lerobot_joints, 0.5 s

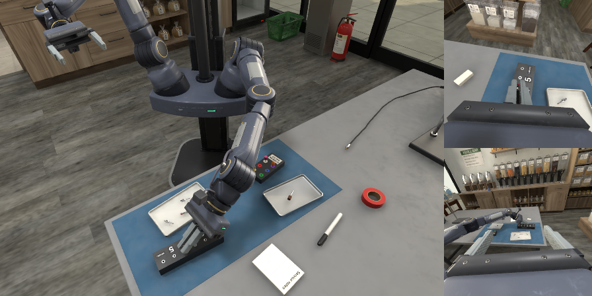R joints 9 -7 -16 107 63 66 77, 443 -245 378, 64 74 -22, 75 -66 -3, 110. L joints 11 88 72 19 125 -49 -50, 827 94 49, 56 -55 -62, -70 -71 0, 6. Torso joints 419. Camera 1159 259 701, -73 -12 -68, -12 99 -4
{"right_j1.pos": 9.0, "right_j2.pos": -7.0, "right_j3.pos": -15.9, "right_j4.pos": 107.3, "right_j5.pos": 62.7, "right_j6.pos": 66.3, "right_j7.pos": 76.8, "right_grip.pos": 100, "left_j1.pos": 10.8, "left_j2.pos": 88.2, "left_j3.pos": 72.2, "left_j4.pos": 19.5, "left_j5.pos": 124.7, "left_j6.pos": -49.4, "left_j7.pos": -50.2, "left_grip.pos": 5, "t1.pos": 418.9}

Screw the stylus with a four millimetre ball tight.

{"right_j1.pos": 9.0, "right_j2.pos": -6.9, "right_j3.pos": -15.9, "right_j4.pos": 107.3, "right_j5.pos": 62.7, "right_j6.pos": 66.3, "right_j7.pos": 76.8, "right_grip.pos": 100, "left_j1.pos": 9.7, "left_j2.pos": 89.1, "left_j3.pos": 73.9, "left_j4.pos": 15.9, "left_j5.pos": 126.0, "left_j6.pos": -51.6, "left_j7.pos": -55.0, "left_grip.pos": 14, "t1.pos": 418.9}
